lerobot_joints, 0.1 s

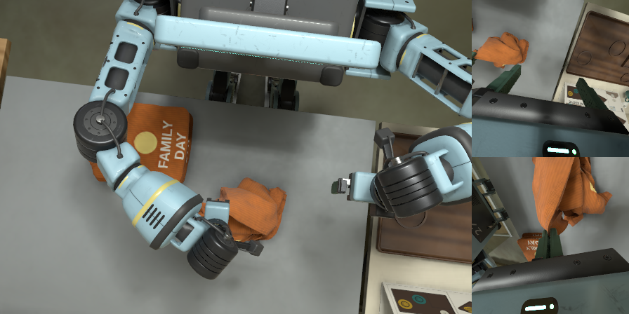R joints 146 10 -100 68 -52 105 -33, 516 -52 963, -36 -4 -93, 93 2 -36, 3. L joints 166 41 -89 92 -55 115 -121, 446 228 1136, 0 0 -100, 0 100 0, 110. Torso joints 283. Base. Camera 509 -16 2002, -11 -1 -99, -12 99 0
{"right_j1.pos": 146.1, "right_j2.pos": 10.5, "right_j3.pos": -100.3, "right_j4.pos": 68.0, "right_j5.pos": -51.6, "right_j6.pos": 105.4, "right_j7.pos": -33.0, "right_grip.pos": 3, "left_j1.pos": 166.1, "left_j2.pos": 41.1, "left_j3.pos": -89.2, "left_j4.pos": 92.3, "left_j5.pos": -55.3, "left_j6.pos": 115.1, "left_j7.pos": -120.5, "left_grip.pos": 100, "t1.pos": 283.4, "forward.pos": 0.0, "left.pos": 0.0, "turn_left.pos": 0.0}

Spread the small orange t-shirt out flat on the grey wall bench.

{"right_j1.pos": 149.9, "right_j2.pos": 12.7, "right_j3.pos": -98.8, "right_j4.pos": 72.7, "right_j5.pos": -53.5, "right_j6.pos": 102.9, "right_j7.pos": -30.2, "right_grip.pos": 1, "left_j1.pos": 166.1, "left_j2.pos": 41.1, "left_j3.pos": -89.1, "left_j4.pos": 92.3, "left_j5.pos": -55.3, "left_j6.pos": 115.1, "left_j7.pos": -120.5, "left_grip.pos": 100, "t1.pos": 283.4, "forward.pos": -0.2, "left.pos": -0.2, "turn_left.pos": 0.0}
